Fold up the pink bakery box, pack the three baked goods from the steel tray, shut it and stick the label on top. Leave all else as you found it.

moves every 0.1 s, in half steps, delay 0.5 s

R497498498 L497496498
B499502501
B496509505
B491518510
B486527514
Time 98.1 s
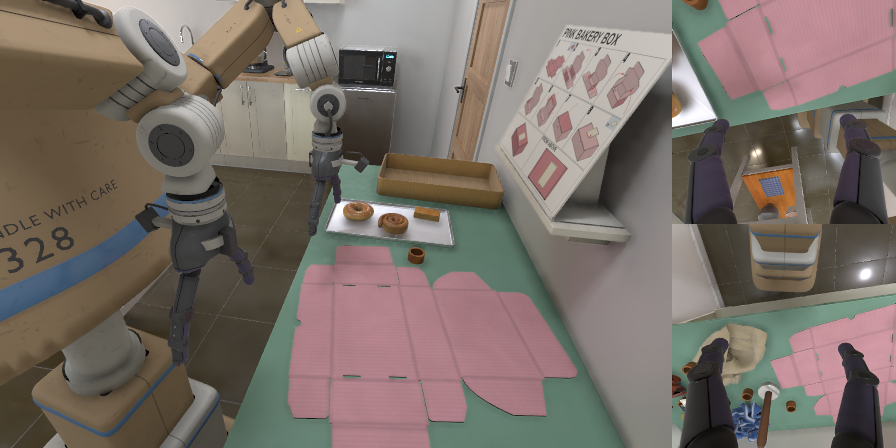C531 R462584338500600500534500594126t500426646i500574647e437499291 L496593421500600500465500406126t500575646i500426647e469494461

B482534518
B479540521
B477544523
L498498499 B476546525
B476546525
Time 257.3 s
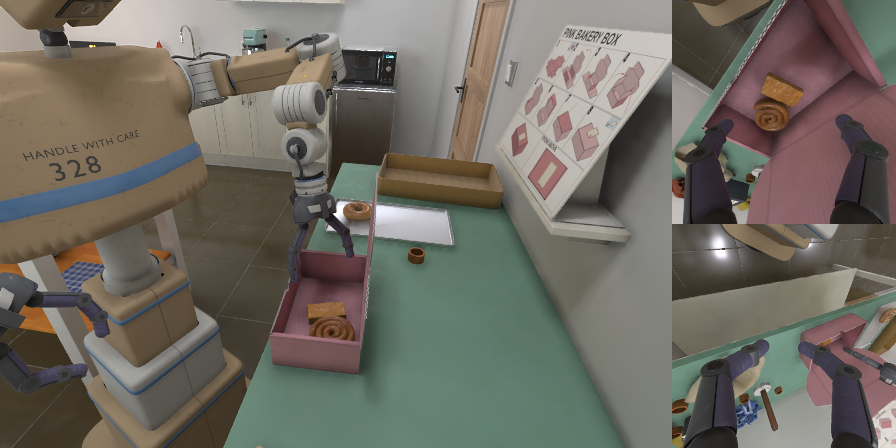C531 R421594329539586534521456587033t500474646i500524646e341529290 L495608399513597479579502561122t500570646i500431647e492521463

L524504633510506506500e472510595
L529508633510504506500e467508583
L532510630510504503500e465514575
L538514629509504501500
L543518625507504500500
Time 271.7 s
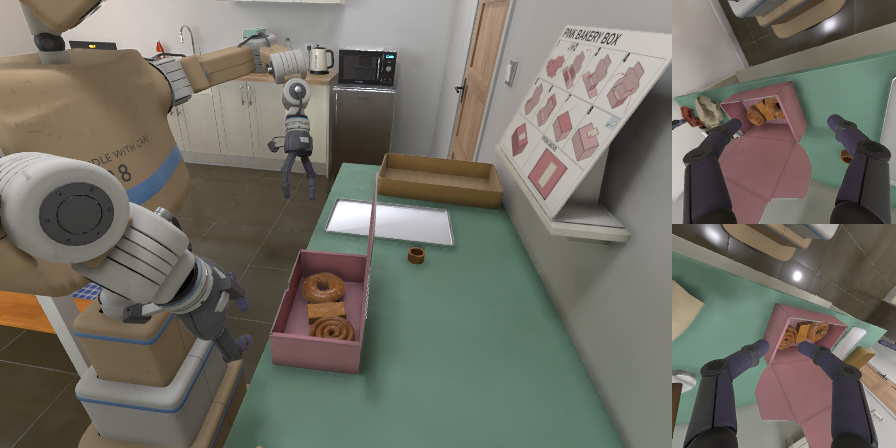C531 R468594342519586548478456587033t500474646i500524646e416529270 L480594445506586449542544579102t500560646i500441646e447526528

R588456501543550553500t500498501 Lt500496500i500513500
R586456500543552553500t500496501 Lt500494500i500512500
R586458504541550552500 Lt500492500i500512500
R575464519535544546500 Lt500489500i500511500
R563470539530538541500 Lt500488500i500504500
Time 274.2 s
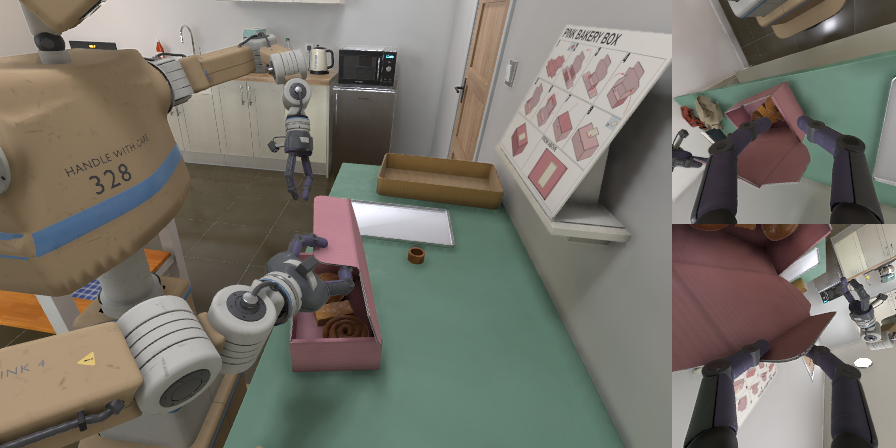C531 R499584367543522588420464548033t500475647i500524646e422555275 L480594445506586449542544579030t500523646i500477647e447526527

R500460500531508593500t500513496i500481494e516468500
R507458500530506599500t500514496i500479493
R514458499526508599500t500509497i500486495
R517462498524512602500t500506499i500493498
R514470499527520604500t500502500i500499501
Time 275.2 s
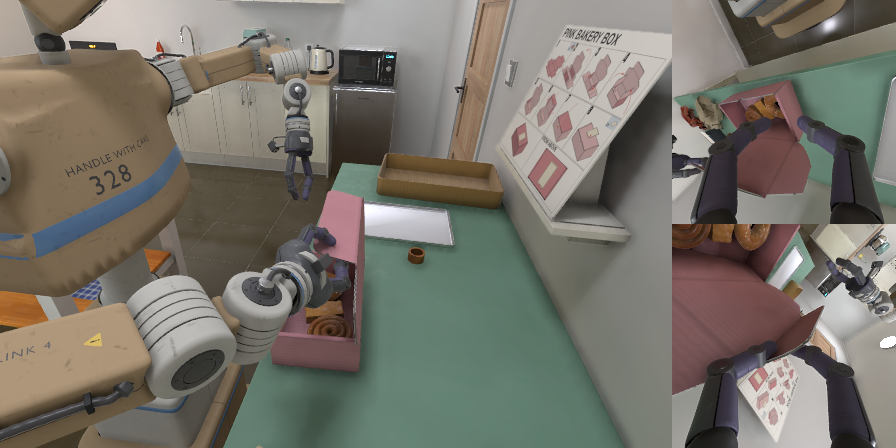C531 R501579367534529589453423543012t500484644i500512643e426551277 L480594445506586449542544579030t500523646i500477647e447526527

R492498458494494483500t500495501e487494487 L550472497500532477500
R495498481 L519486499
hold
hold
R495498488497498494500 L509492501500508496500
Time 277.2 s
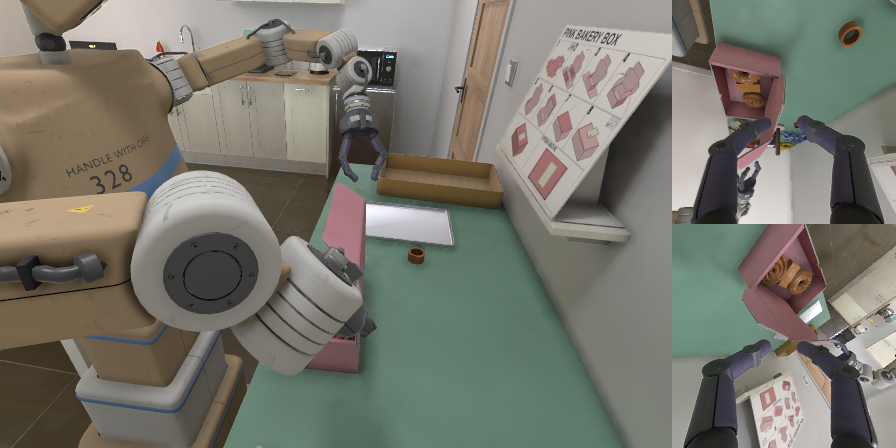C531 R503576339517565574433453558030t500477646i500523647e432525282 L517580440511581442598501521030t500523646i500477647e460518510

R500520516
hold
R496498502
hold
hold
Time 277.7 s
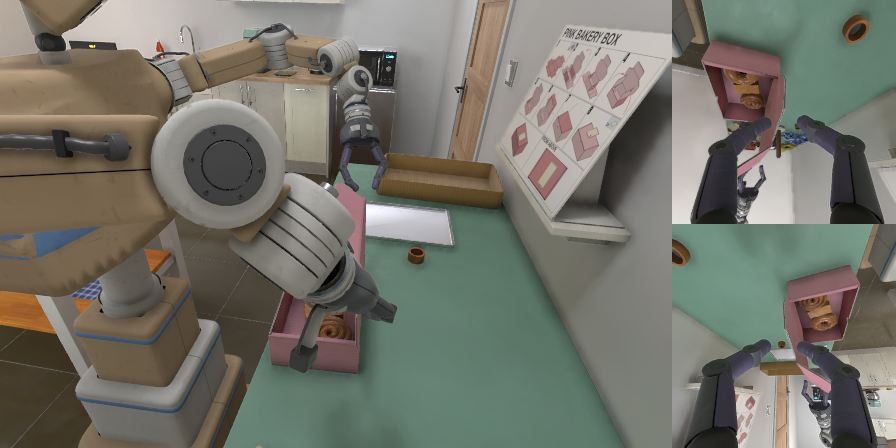C531 R506581337524581554409499542030t500477646i500523647e432516286 L518583437512581442598500520030t500523646i500477647e461520508

hold
hold
hold
R497496501
hold
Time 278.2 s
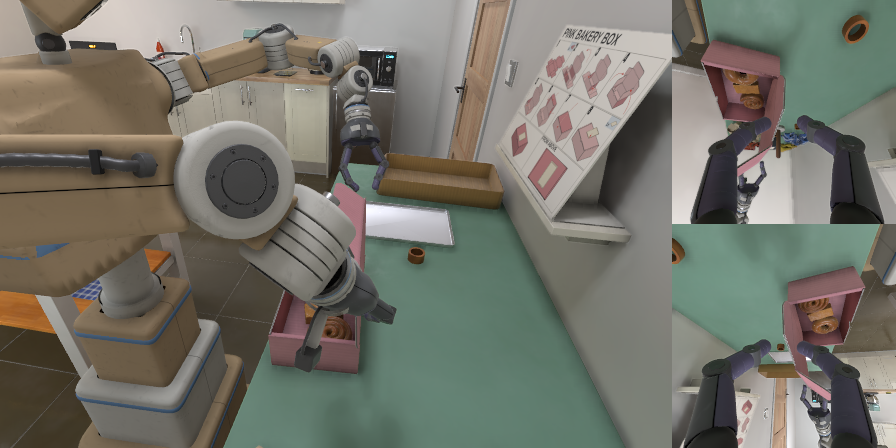C531 R507583339524581553409500541030t500477646i500523647e434517286 L518584437512581442598500521030t500523646i500477647e461520509

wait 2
R499520518501500498500t500504500i500495500 L496520486t500495500i500505500
R500540535 L494540471499500497500
R503546539t500504500i500495500 L495546465t500495500i500505500
R502536529t500504500i500495500 L496534472t500495500i500505500
R499520518t500504500i500495500 L496520484t500495500i500505500
Rt500504500i500495500 Lt500495500i500505500
Rt500504500i500495500 Lt500495500i500505500
R496496500498502499500t500504500i500495500 Lt500495500i500505500
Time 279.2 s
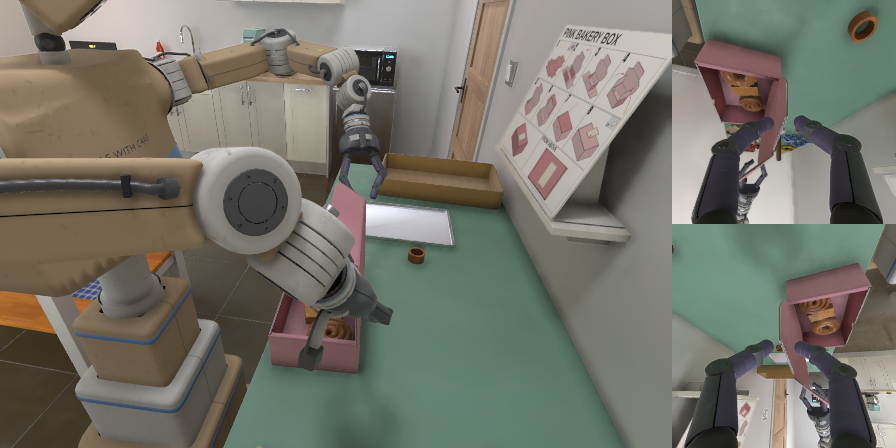C531 R507589343524581554409500541022t500480646i500519647e436519287 L517589434512581442598500520021t500519646i500481647e462522507

R490498501498512499500t500504500i500495500 L490498501502490501500t500495500i500506500e498492499
R483500502498522499500t500505500i500495500 L483500502502478501500t500494500i500506500e493496512
R475500504500532500500t500505500i500494500 L474500501500468500500t500499500i500503500
R471500506503540499500t500502499i500496498 L468500500496460500500t500492496i500512494
R468502511509548508500t500508496i500487493 L467502497493452508500t500484491i500523487
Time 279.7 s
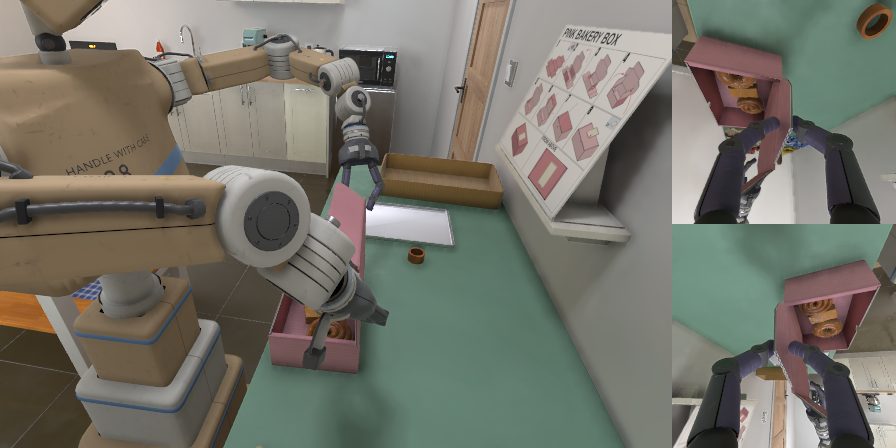C531 R508593346524581554409500541009t500486646i500512647e438522289 L517593431513581442598499521007t500511646i500488647e464525506

R467502513514552515500t500515492i500478487 L467502492490448517500t500478487i500530481
R467504517515554518500t500519490i500475485e498502496 L465504489488446521500
R465506524516550516500t500520489i500474484e504500505 L461506484489448519500
R466508531517548515500 L460506477487450518500
R471506534515548514500 L463506472488454516500
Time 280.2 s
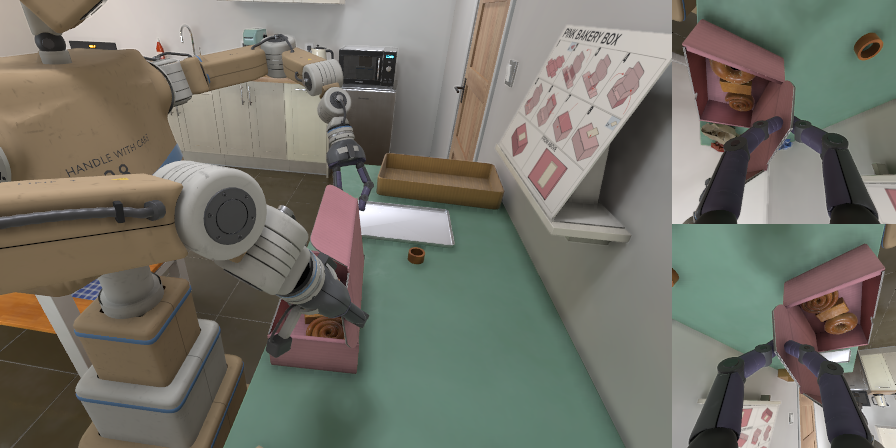C531 R503594347538581546423500563001t500489646i500507647e433523283 L513594431526580447589500545000t500509647i500492647e461526511

R478506541515544511500i500474484 L471506467487456513500e521496464
R484506544512540507500 L476506462489460510500e525494454
R485510542510534499500 L476510462490466501500t500482490e526498448
R484514539505528491500 L475514464493472491500
R478520529503518483500 L473520475494482483500
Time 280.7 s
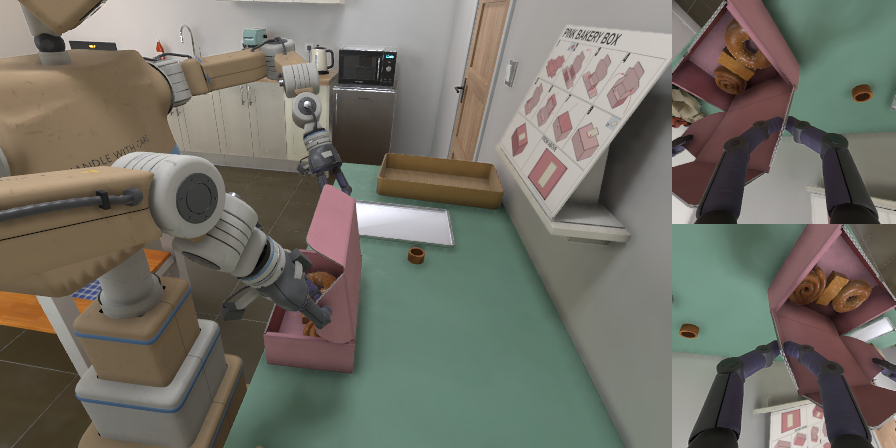C531 R495595352546580538460481590000t500492645i500506645e432524282 L504595428537580453558519579000t500507645i500493646e461527511

R475526518499506478500 L470524487496494479500
R472530509499500474500 L470528496496500475500
R473532507497498473500t500516492i500473483 L472532500497502473500
R473536507499496474500e492574482 L472536497496504475500
R472538504500494477500e466596455 L470538499495506476500
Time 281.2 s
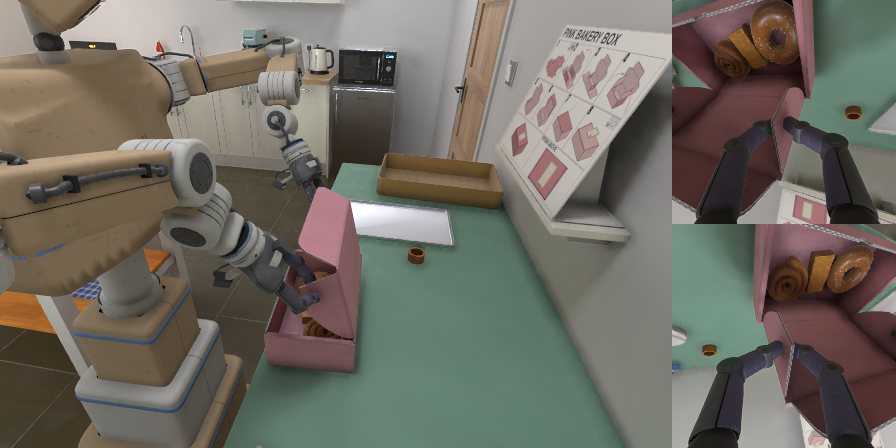C531 R492597362557577528490473596000t500492644i500506645e440524290 L498597419550577460531527591000t500506644i500493646e467526500

R479528497500496484500e448594439 L476530505496506486500
R489512487501496491500e440572444 L488514516498504492500
R495500488501498494500e460536465 L497500512499504495500e461538554
R499496495e481514484 Lt500483491i500531480e484512523
Re495504497
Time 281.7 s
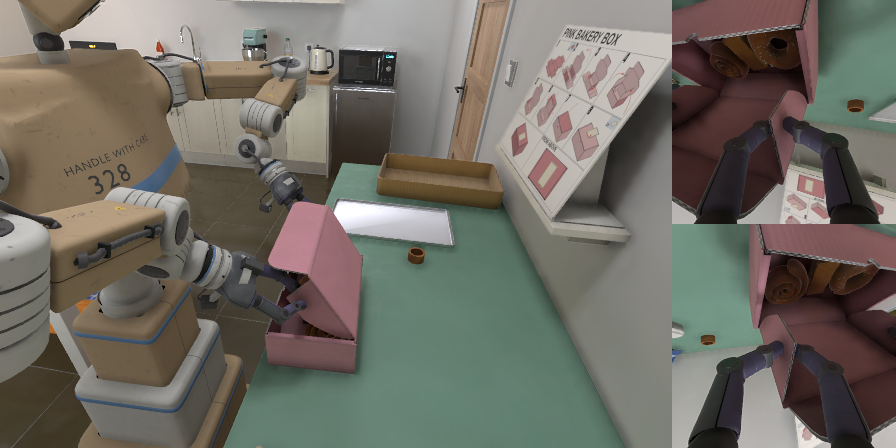C531 R485605363573562528484476596000t500492644i500506646e442535291 L492605419566562457536524590000t500506644i500492647e469537497

R499498502500498500500
hold
hold
Rt500513494i500477487 L498500499
R496498500t500505498i500491496
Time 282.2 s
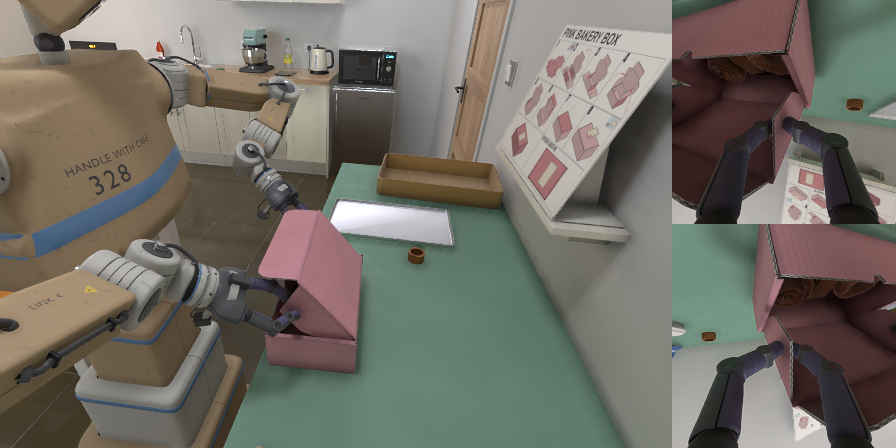C531 R483608361577557529482477596000t500493644i500506646e432550281 L490608422569557455539523589000t500505644i500492647e461553511

Rt500499500i500501500
R492496502501498503500t500497500i500503500 Lt500484492
R483498502500496512500t500496500i500504500
R477502496497496521500t500483501i500517500
R477506489494498526500t500468500i500528500
R479506485492500530500t500472500i500525500
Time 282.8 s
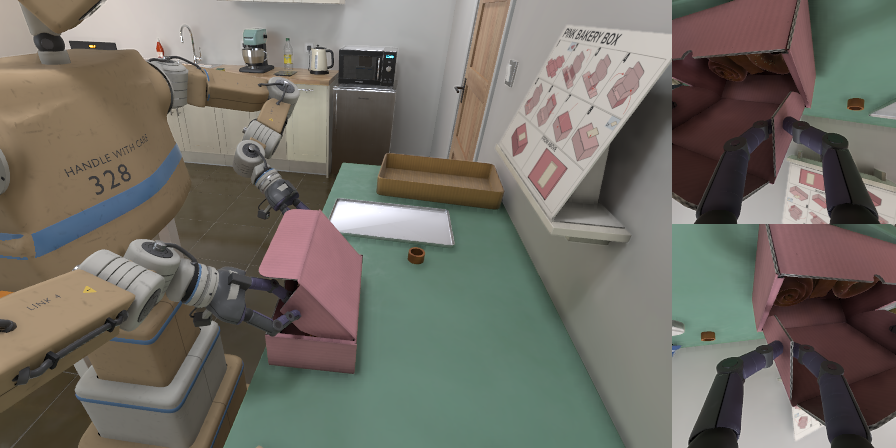C531 R483607361577557529481477596000t500492644i500507646e432550281 L490608421568557454540523589000t500505644i500492647e460553511

R476506486493500531500t500489500
R476496477490486524500
R479480457481456512500t500503501
R483460441478432501500
R490446438479420497500
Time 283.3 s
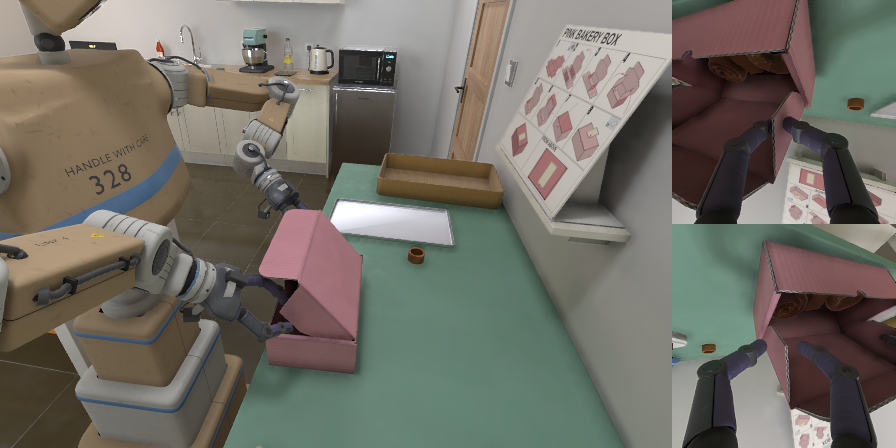C531 R479608361567568530481476595046t500465646i500527647e437537286 L490607422568557454540523589000t500506644i500492647e460553511

R500436453478418494500
R512426484480416491500 L499500502500500500500t500484492i500531479
R520422517481416489500 L499500502
R528418544480416486500
R528430567484430491500e565436575
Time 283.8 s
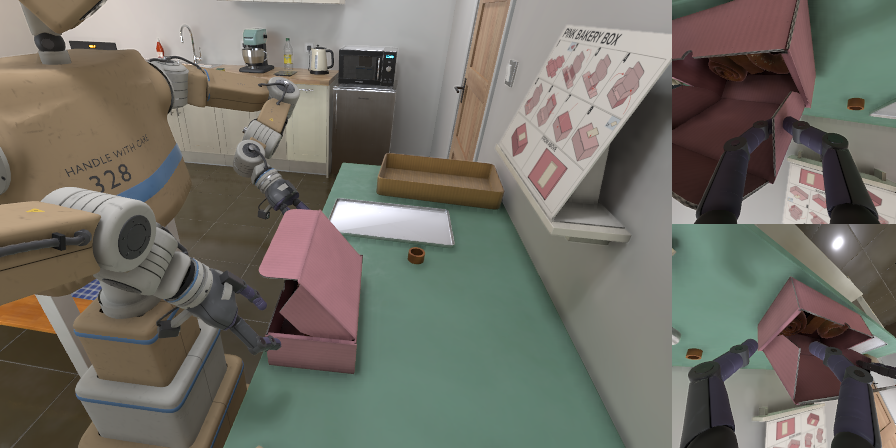C531 R473604351546580538453486587060t500461646i500538646e428527277 L490607421568557454540523589000t500506644i500492647e460553511

R523456590491458504500
R521478607495480516500
R520494616498490520500
R521498622498490520500
R520498621496490519500
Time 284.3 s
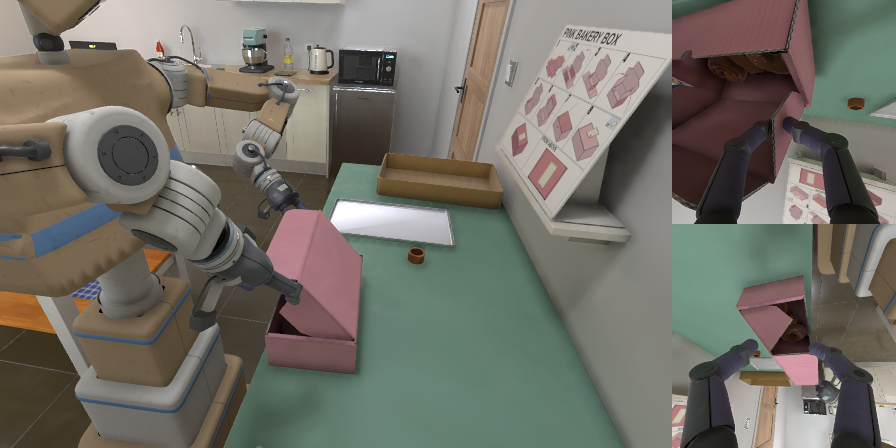C531 R477585352521585548406505533060t500461646i500538646e423517277 L490607421569557455540523589000t500506644i500492646e460553511

R518502612498492520500
R514512599501494519500
R512522574501496519500 Lt500485493i500532478
R511534553501500519500
R508532535503502515500
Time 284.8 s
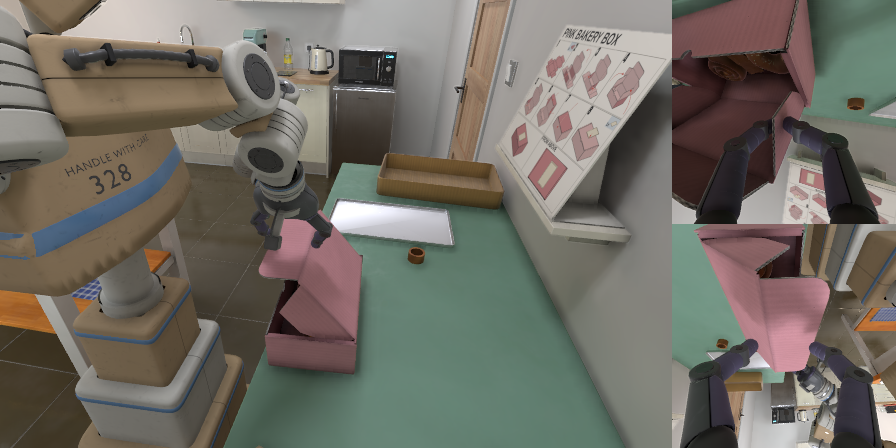C531 R483582381499588547401491515060t500461646i500538646e443510304 L490607421569557455540523589000t500506644i500492646e460553511

R503518515
R499504502502500501500
R498498496
hold
hold
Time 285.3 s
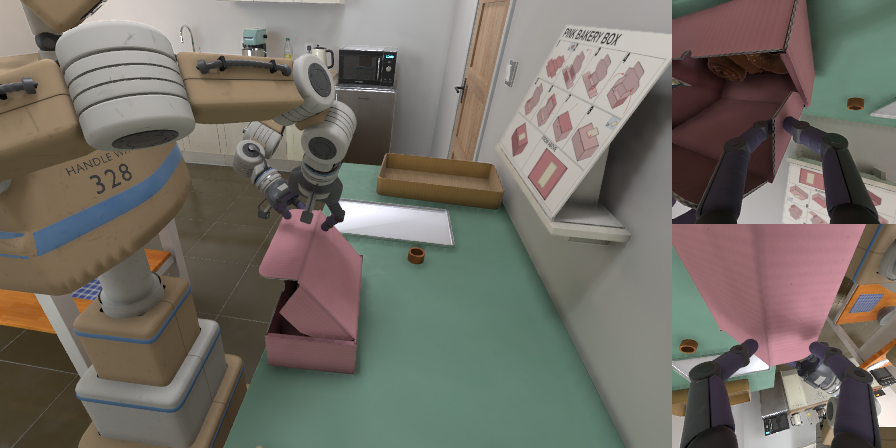C531 R487588403480587546404473511060t500461646i500538646e452515335 L490607422569557454540523589000t500506645i500493646e460553511

hold
R496498495
hold
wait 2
R495504492 Lt500492496i500519489
R494512490501498498500 L497500498t500499500i500502500
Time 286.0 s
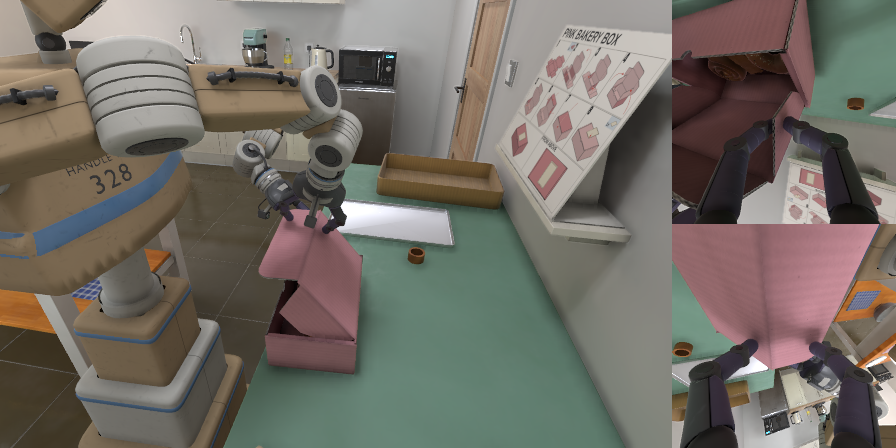C531 R487589404479586546405471511060t500461646i500538646e453518339 L490607422569557454540523589000t500506645i500493646e460553511

R493510491 L496498500t500502500i500498500
L492496498499502502500t500504500i500497500
L485496498501506510500t500510500i500491499
L482500503505508519500t500517500i500486499e534420466
L485502510511506525500t500517500i500489500e529422466
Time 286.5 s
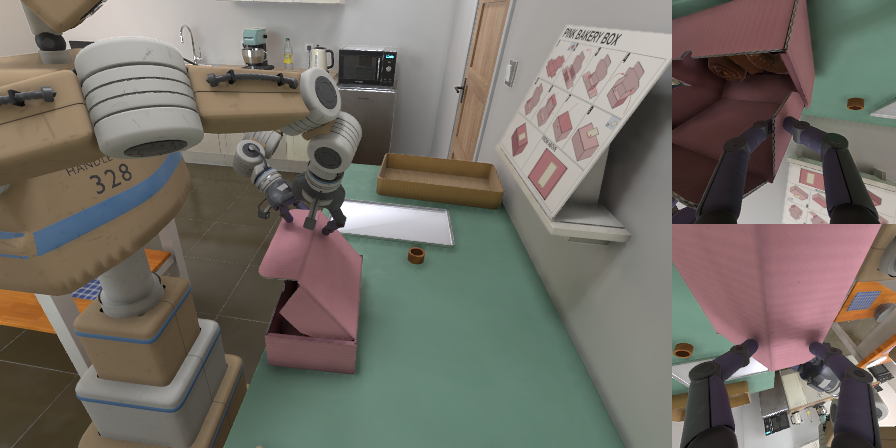C531 R487590403479586546405471511060t500461646i500538646e453518338 L490607422569557454540523589000t500506645i500492647e460553511

L485506514512506528500t500507501e513438482
L484502511509506528500t500499501e504448493
L482504510509508528500e499462502
L488502525504516528500
Rt500501499 L496504546497526528500
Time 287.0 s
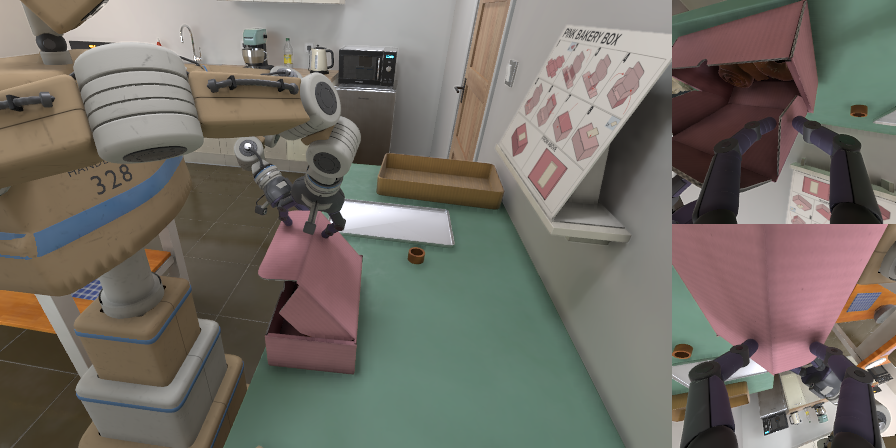C531 R487591402479586547405472510060t500461646i500538646e453519336 L487608422561563452542525587024t500521645i500481646e464545508

L520504553488526532500
L554502543482520538500
Rt500501500 L583502521480508542500
R498498496500500500500 L595504496483496537500
L601510483486490536500
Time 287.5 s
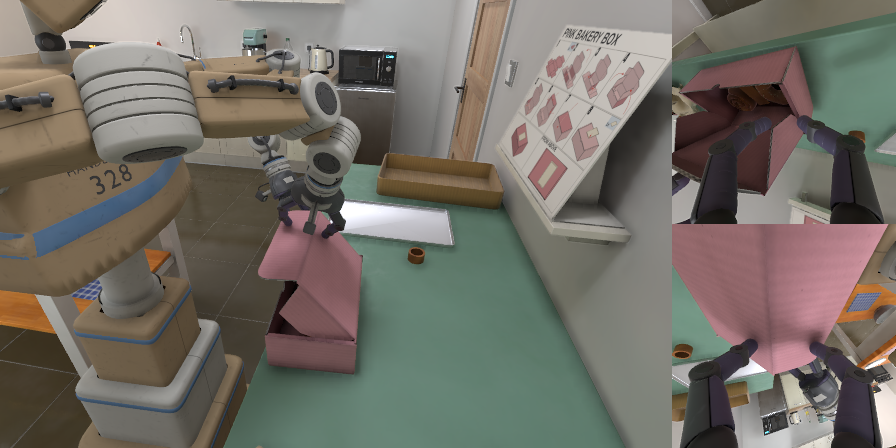C531 R487591402479586547405472510061t500461646i500538646e453518336 L484610427538579452543531585029t500523646i500477647e463534510

L602512481488488537500
L592512478487492534500
Rt500501501 L574512469487496530500
R494502499498500487500 L550512450486500520500e537528378
R492510498496500463500e496484456 L521514424485504503500e516534414
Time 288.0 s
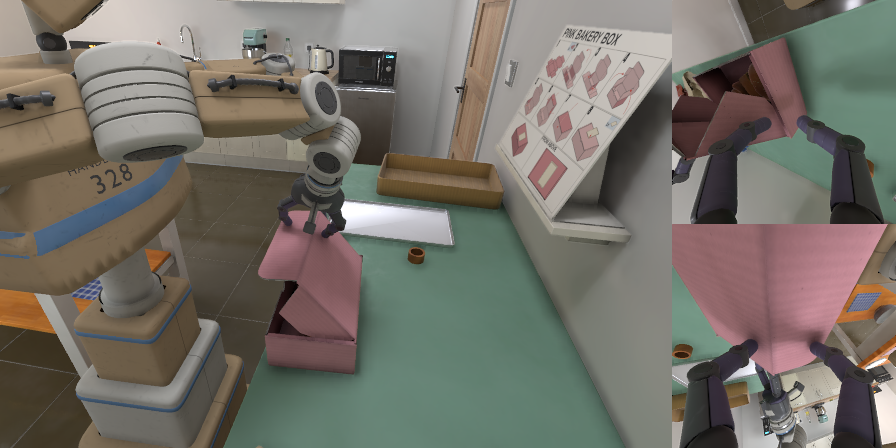C531 R487591403479586546405472510061t500461646i500539646e453518336 L501612433508578438536556575029t500523646i500477647e458537517

R490516497496500451500 L496516412483506493500e504540446
R494516499498500457500i500498501 L486516413483504490500e500542461
R503518499497500473500t500499500 L483516427487502490500e497536470
R510520499499500486500 L481514438493500491500
R515522497499500497500 L481510454496500495500
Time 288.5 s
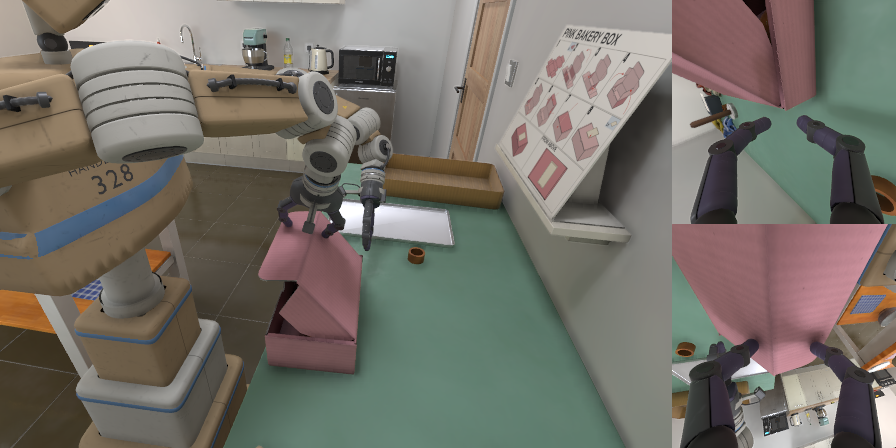C531 R487592403485588545403478510060t500462646i500539646e453518335 L520616423489569429517572567029t500523646i500477647e471543489

R518520497500500507500i500498500 L490504478
R516516496500500512500
R514512496502502513500 L496496500
R508508498502502508500i500496500
R504502498501500503500t500504499i500493499
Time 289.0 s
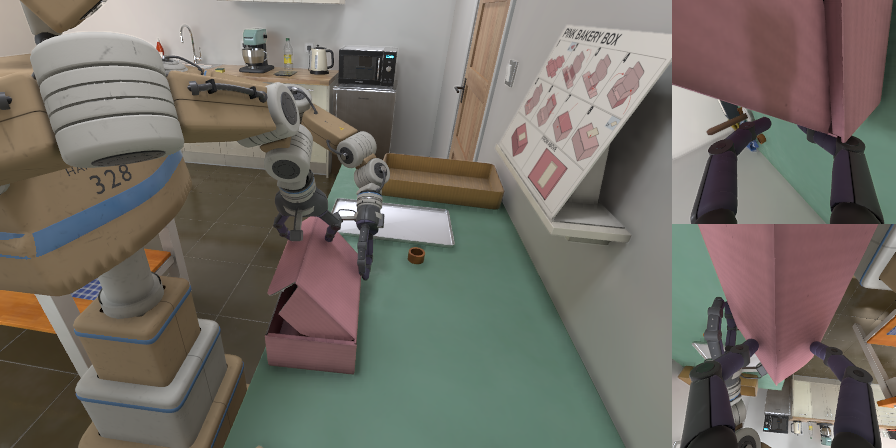C531 R488597402509590543401505510061t500462646i500539647e452516327 L517620403491562422525577559029t500523646i500477647e471551479

R499500497t500507499i500490499
hold
Ri500490499
Rt500504499i500491499
hold
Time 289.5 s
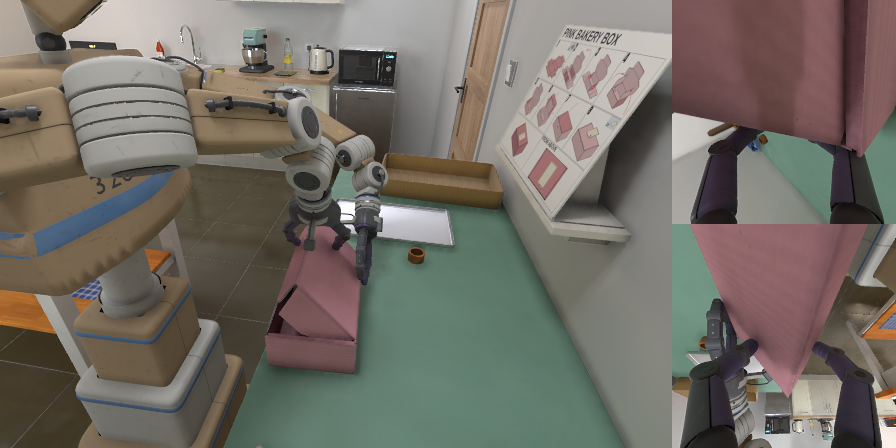C531 R492601402501590544401496510063t500461646i500541647e453520331 L516621402491561422525577558029t500523646i500477647e471552479

Lt500501500
Rt500502500i500494500 L494496499
Rt500501500i500496500
Ri500497500 Lt500500499
Rt500500501 L496496500
hold
Rt500502500i500493500 Lt500499500
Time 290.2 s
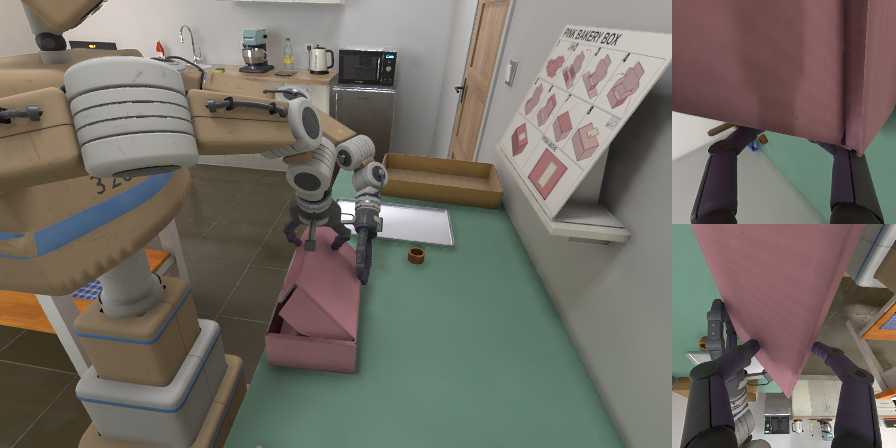C531 R492601402501590544401496510059t500464646i500540646e453520331 L516621402491561422525578558030t500524646i500477647e471552479

Rt500505499i500490499
hold
R497506498499500497500t500503499i500492499
R493516500500500493500t500501500i500494500
R488524500498500487500i500496500
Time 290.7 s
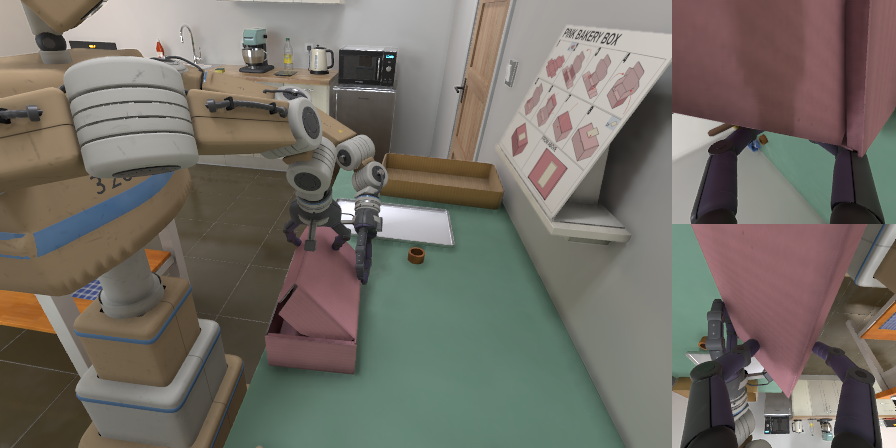C531 R492601402501590544401496510061t500463646i500541647e453520331 L516621402491561422525578558030t500524645i500477647e471552479

R488528500498500483500t500499500i500497500 Lt500499500
R487528499498500480500
R484530500498500476500t500502500i500490499
R486528501498500476500t500504500i500488499 Lt500498500
R487524499497500477500
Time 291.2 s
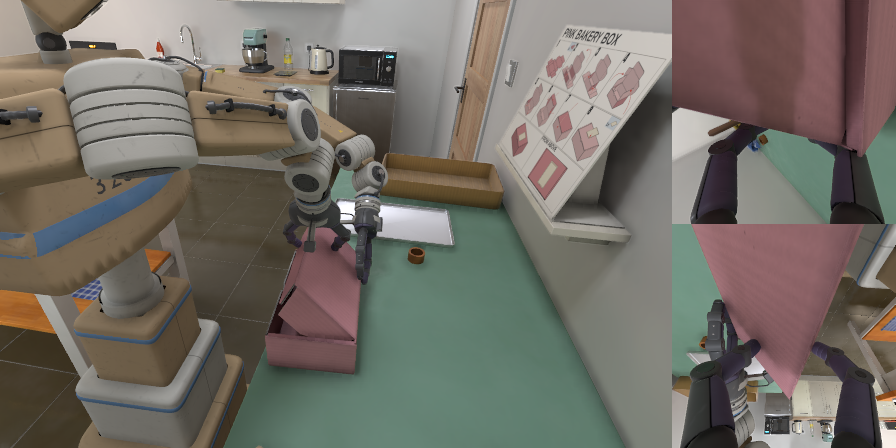C531 R492602402503590544401499510059t500465646i500540646e454521330 L516621402491561422525578558030t500524646i500477647e471552479

R487522499498500483500
R487520499498500487500i500491500
R487516499499500490500t500504500
R486514501
R487512499t500503500i500494499
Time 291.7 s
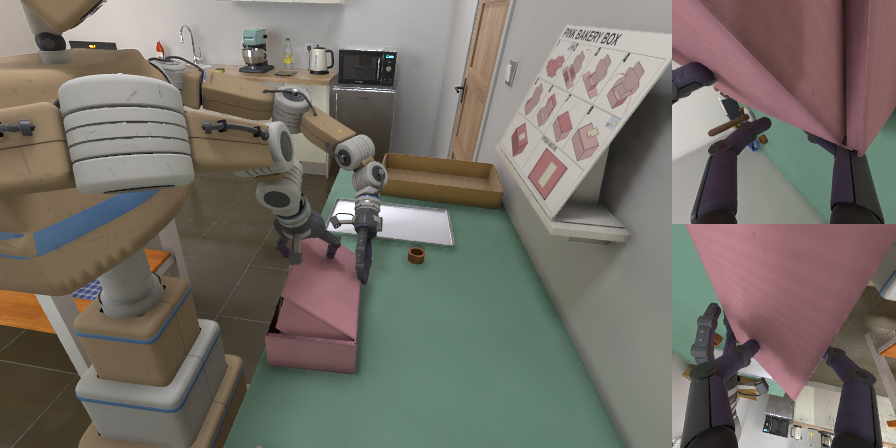C531 R489609402520588542402518510061t500464646i500541646e454523327 L516621402491561422525577558030t500524646i500477647e471552479

Rt500503500i500496500
Rt500503500i500497500
Rt500507499i500492499
Ri500490498
hold
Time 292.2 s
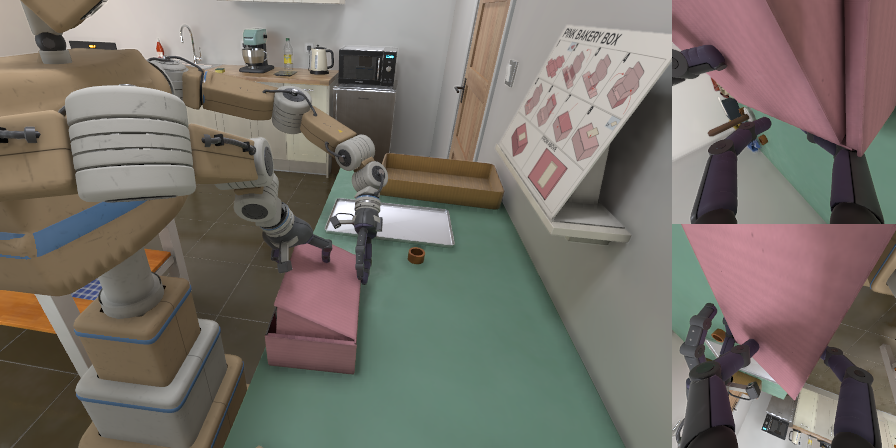C531 R487613403531586541405530509060t500463646i500539647e454525327 L516621402491562422525577558030t500523646i500477647e471552479

R494504499501500505500t500503500i500495500
R488508500501502514500t500499500i500501500
R488510500501502526500t500498500i500503500
R491510499502500536500i500501500
R494510499504500537500
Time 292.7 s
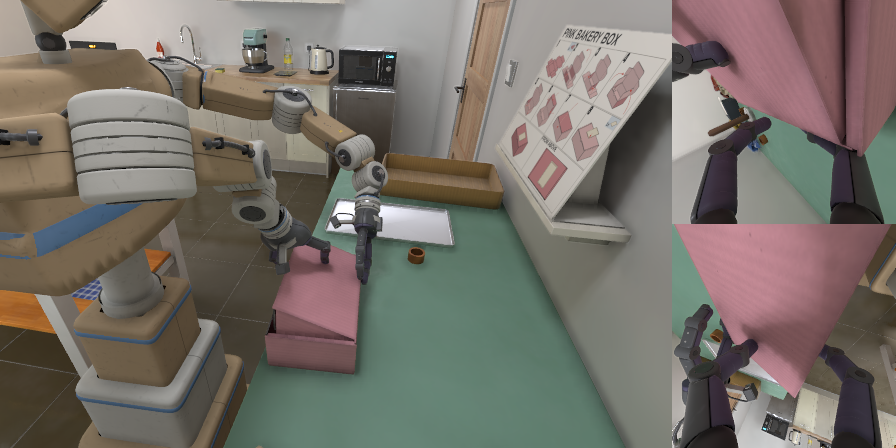C531 R486613403531586541405530510063t500461646i500541647e454525327 L516621402491561422525577558030t500523646i500477647e471552479

R494510499503500534500i500499500
R495510497503500527500
R495510497502498520500
R494510499501500514500
R496506500501500510500t500503500
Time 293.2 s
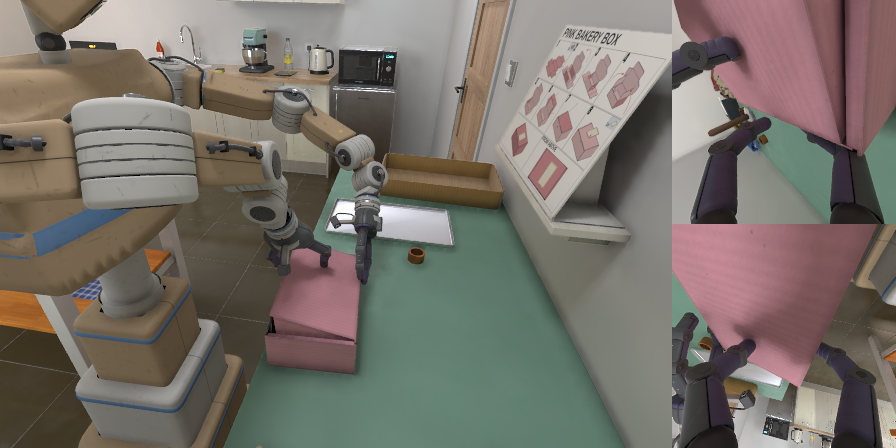C531 R485615403518589542402515511068t500458646i500543647e455527327 L516621402491561422525577558029t500523646i500477647e471552479

R494502499500500507500 Lt500500499
R494500499t500504501
hold
R494500499
Rt500504500 Lt500500501
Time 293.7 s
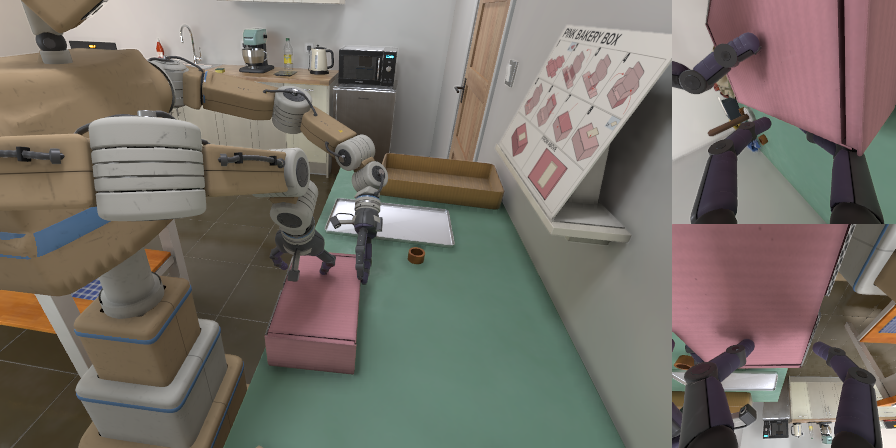C531 R484617403500590544401494511069t500457646i500542647e455531329 L516621402491561422525577558029t500523646i500477647e471552479

Rt500504500
Rt500504500
R494498499t500513500i500488500 L498492503503498499500t500495500i500505500
R494492499t500512500 L501482510506498501500
R494476499t500511500i500488500 L501468519511498497500t500495500i500505500
R498456496i500495500 L498454527514500488500t500495500i500505500
R498452471506510501500i500495500 L494446526514506476500t500495500i500505500
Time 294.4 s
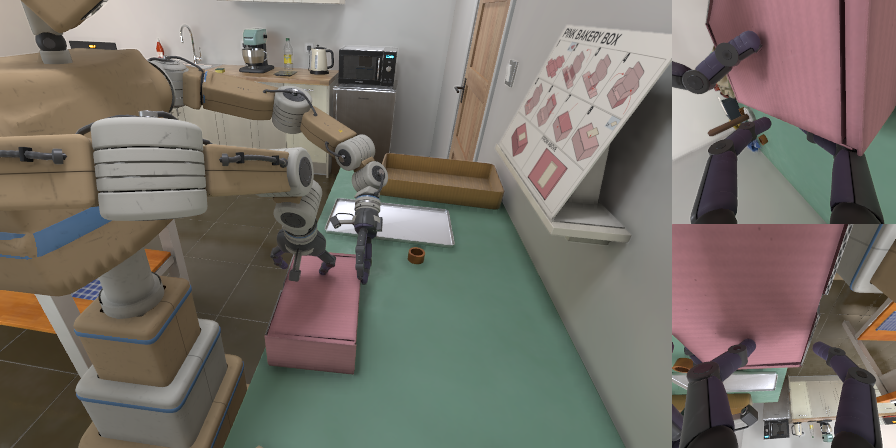C531 R484617403498590544401492511067t500458646i500542647e455531329 L516621402491561422525578558029t500523646i500477647e471552479

R501468431518526506500t500505499i500494499e484496398 L490450522512512468500t500495500i500505500
R501484392529540510500t500501500i500497500 L487462513512522460500t500495500i500505500
R502494374532546512500 L487474506511534458500t500495500i500505500
R504498368534550513500t500498500 L487480506511542458500t500495500i500505500
R504500370535550511500 L482484508511544458500t500495500i500506500
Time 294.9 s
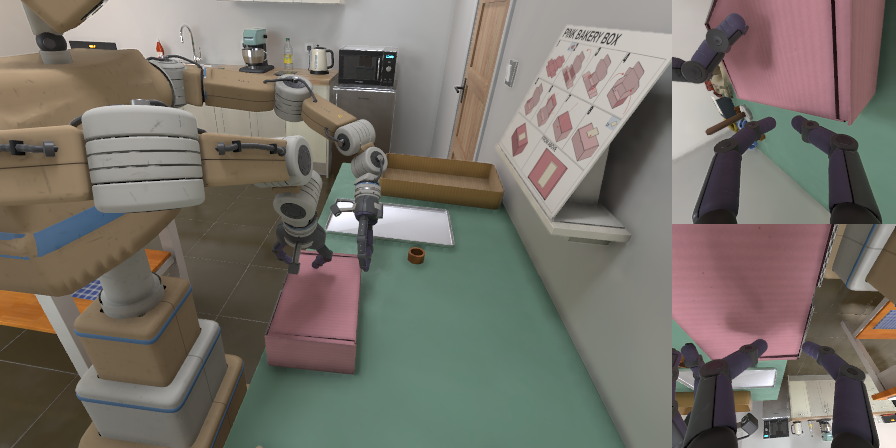C531 R484611402497589545401491511040t500473646i500529647e455528329 L517614407496568427529571564015t500516646i500484647e472546484

R503500372533548510500 L482486508510544459500t500496500i500506500
R504498370533550510500e393534402 L482490508511546458500t500497499i500505498
R503498372532550512500 L485492505511544458500t500492496i500512494
R505500373532550512500 L486492504508544458500t500495498i500507497
R506500371533550510500 L488494505508540463500
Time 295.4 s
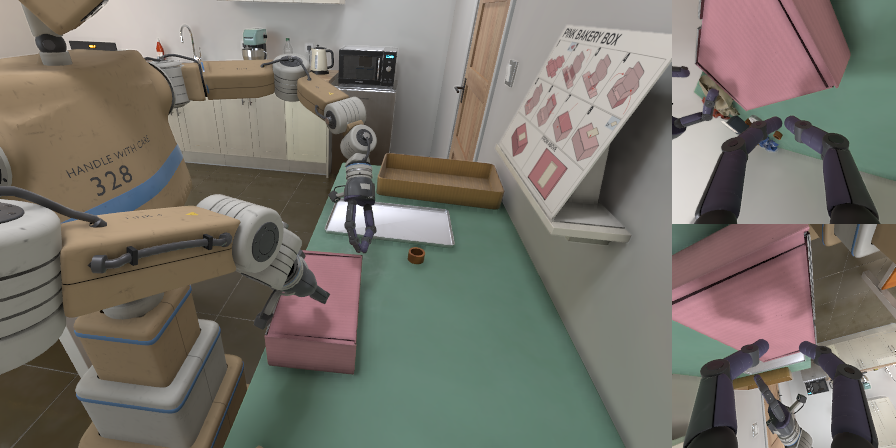C531 R485608374512576565413476543035t500474646i500526647e443534293 L515607410503574433567548557000t500508646i500491647e470536492

R504498375533548510500 L490494506507530472500
R505498378533548510500 L492496505504518481500
R505498378533550510500 L494496503502508492500t500496498i500506497
R505498378533550510500 L498498503501502498500
R505498378532550509500 L499498502
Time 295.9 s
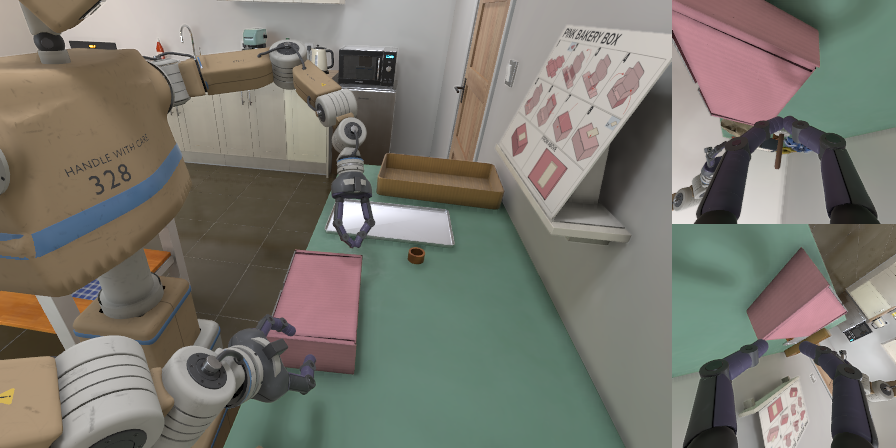C531 R487608340537557573443452566036t500473646i500526647e415543269 L511605411507578438596512525000t500506646i500493647e469528494

R503498376533550510500 Lt500497498i500505498
R505498378533550510500
R505496378533550510500
R506496379532552509500
R505496380532552509500
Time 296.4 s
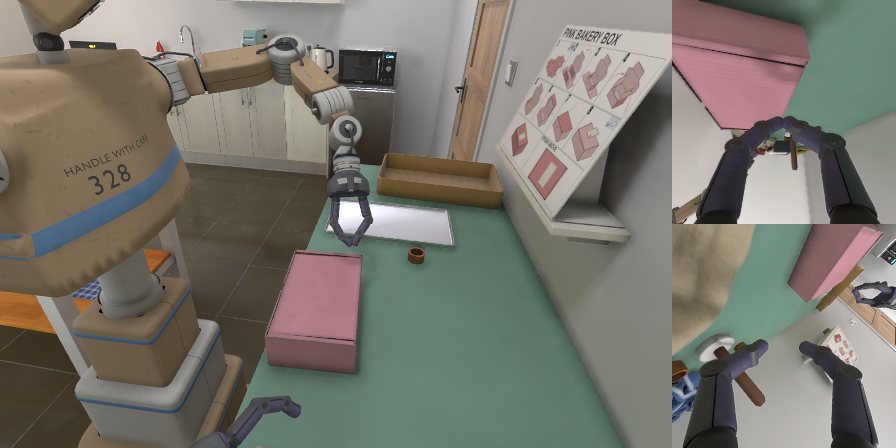C531 R489608306564540565479428566036t500473646i500526647e395547263 L510605412508579439599500514000t500506646i500493647e469526494

R505496380533552510500
R506496379533550510500
R509496382533550510500e517508503 Lt500497499i500504498
R510504399529544510500
R516516429519532507500
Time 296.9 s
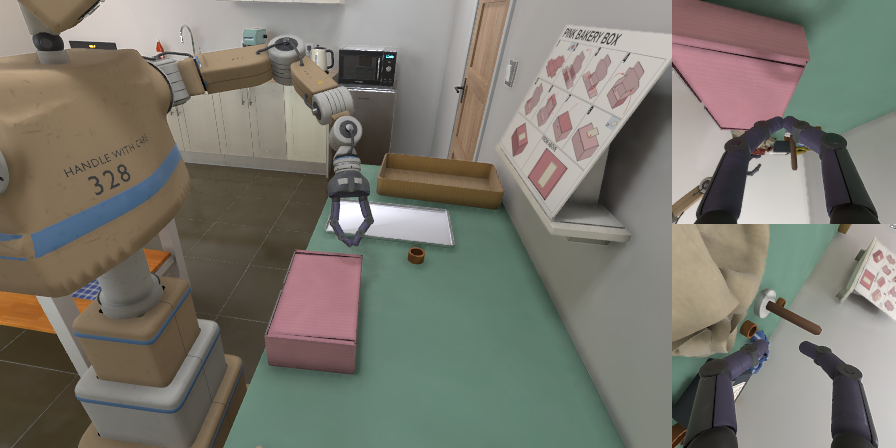C531 R491608273586531541512411543036t500473646i500526647e388549262 L510605411508579439599500514000t500506646i500493647e469526494

R518528462510518503500
R517528487 Lt500498498
R512520500500504500500
hold
hold
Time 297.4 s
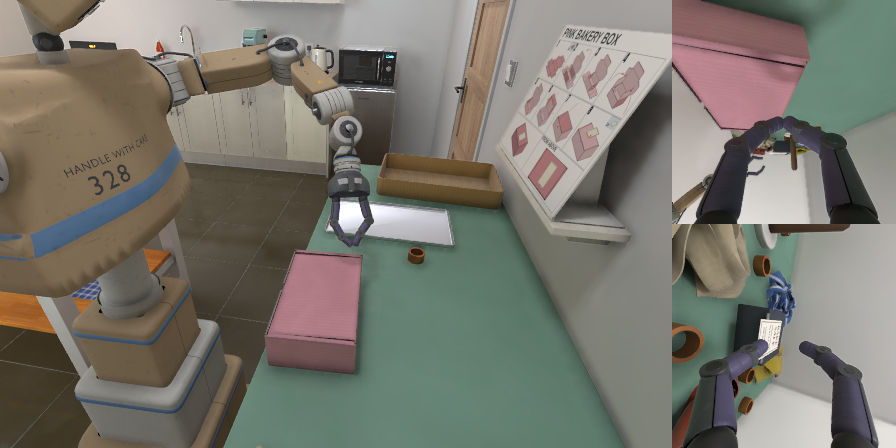C531 R493609242594532512531405507036t500473646i500526647e390551263 L510605411508579439599500514000t500506646i500493647e469526494

hold
hold
hold
R500494507 L498498503
R499494509 L500498504
